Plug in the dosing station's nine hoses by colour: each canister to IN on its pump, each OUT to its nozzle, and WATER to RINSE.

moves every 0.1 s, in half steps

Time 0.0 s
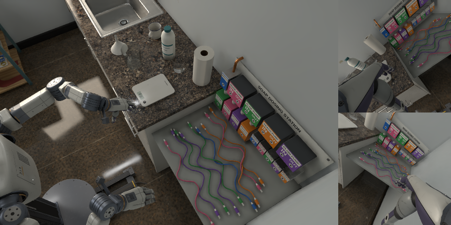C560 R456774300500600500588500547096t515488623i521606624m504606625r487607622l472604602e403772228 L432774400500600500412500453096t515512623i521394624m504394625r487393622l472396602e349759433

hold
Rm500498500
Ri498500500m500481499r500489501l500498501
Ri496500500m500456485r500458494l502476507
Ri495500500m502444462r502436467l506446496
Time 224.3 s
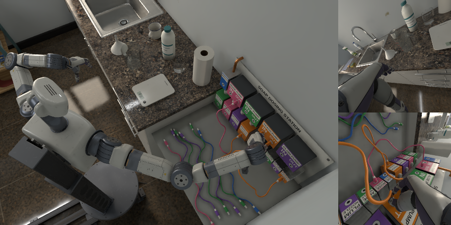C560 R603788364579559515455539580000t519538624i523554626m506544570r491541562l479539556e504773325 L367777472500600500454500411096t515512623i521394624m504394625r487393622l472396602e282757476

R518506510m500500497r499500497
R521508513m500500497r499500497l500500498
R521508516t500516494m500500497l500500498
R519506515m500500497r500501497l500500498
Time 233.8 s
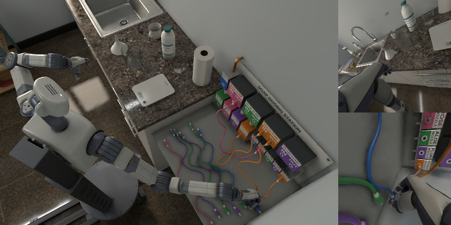C560 R594836302548564440579500562001t515535625i516560626m507544571r490540563l479539557e477825330 L368777473500600500454500411096t515512623i521394624m504394625r487393622l472396602e282757476

R468414517500486497500t501514496i502486496m500500497r500500497l501500498e491504489
R460414523498480496500t502515495i502485494m500500497l501500498e485508484
R455418527497476495500t502518494i502481493m500500497r500500497l500500498
R449424530498472493500t502521493i503479492m500500497r500500497l500500498
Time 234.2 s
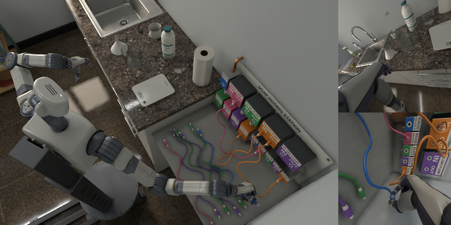C560 R586819308558561446569498572002t515535625i517560626m507544568r491540560l479540555e474826327 L368777473500600500454500411096t515512623i521394624m504394625r487393622l472396602e282757476

R444428533497468495500t503524491i503477490m500500497l500500498
R438434539497464495500t503526490i503474489m500500497r499501497l500501498
R433442542496460496500t503528488i505472487m500500497l500501498
R429452546494456495500e475506477
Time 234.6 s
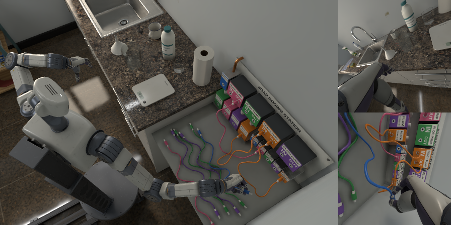C560 R576807315571557459551497586001t514536625i517560626m507544565r490541557l479540552e469828321 L368777473500600500454500411096t515512623i521394624m504394625r487393622l472396602e282757476

R426466549493452496500t504528488m500501498r500501499l500501499e473508479
R422482554493448496500r500502499l500501499e470510479
R424496555490446496500e468510479
R428512556489444498500e468510482
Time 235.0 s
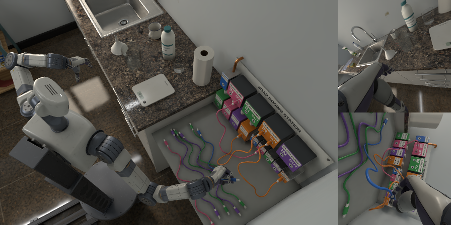C560 R561802327583553483519502598001t514536625i517560626m507545563r490542556l478541551e463830317 L368777473500600500454500411096t515512623i521394624m504394625r487393622l472396602e282757476

R434524559487442499500e472508483
R444540563486442504500e478504486
R460550566486444504500
R488554570488448505500
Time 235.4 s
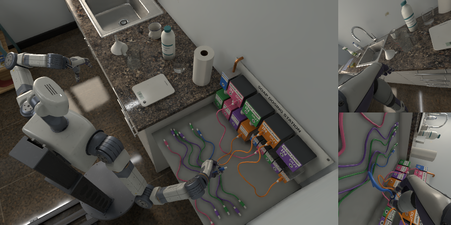C560 R550808341584553511480512597001t514536625i517560626m507545563r490542556l478542551e458831315 L368777473500600500454500411096t515512623i521394624m504394625r487393622l472396602e282757476

R514552571489456509500
R541542571491466510500
R558530568492476509500t505525491i503475490
R572518564495486506500t506527489i504474488
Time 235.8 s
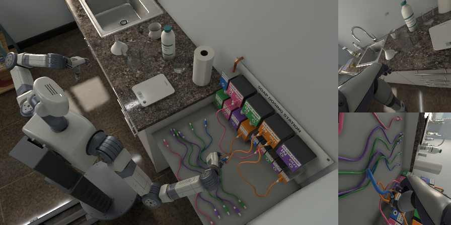C560 R558818357575560528454517587002t514536625i518560626m507545563r490542556l478542551e467826315 L368777473500600500454500411096t515512623i521394624m504394625r487393622l472396602e282757476

R578508559496492507500t506528488i504472487
R582502555499496507500
R584496553499500507500i505473488
R584494551499502504500
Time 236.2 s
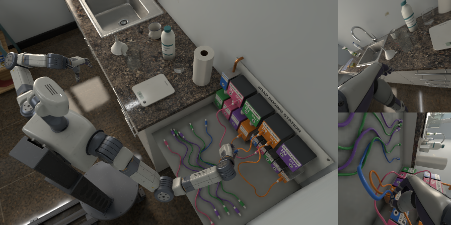C560 R575819368571564529450515585002t515535625i516560626m507545563r490542556l478542551e482816320 L368777473500600500454500411096t515512623i521394624m504394625r487393622l472396602e282757476

R584490551499504504500
R575492545
R563494538t503528488i504472487
R538496521500502500500
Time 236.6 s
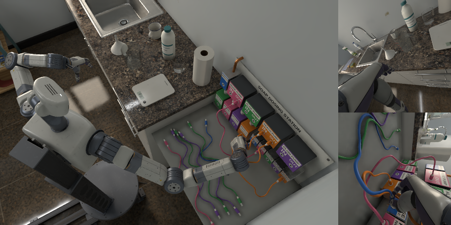C560 R589818376570566528451515586002t514536625i517560626m507545563r490542556l478542551e494804327 L368777473500600500454500411096t515512623i521394624m504394625r487393622l472396602e282757476

hold
Rt504525490i503475489
R500500500t503517494i501483493r500501499
Rt503514496i501485495
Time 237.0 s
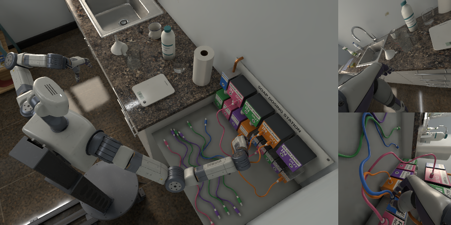C560 R590818377570566528452515586002t513535625i516560626m507545563r490543556l478542551e495802328 L368777473500600500454500411096t515512623i521394624m504394625r487393622l472396602e282757476

hold
hold
Rt503515495
hold
hold
